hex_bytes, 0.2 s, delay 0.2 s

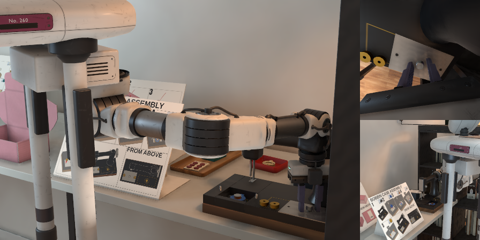R 332 584 1325, 0 100 0, 100 0 3, 31. Base. Camera 1505, 0 26 97, 100 0 0

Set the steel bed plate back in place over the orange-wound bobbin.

800800800800800800FF4800800800
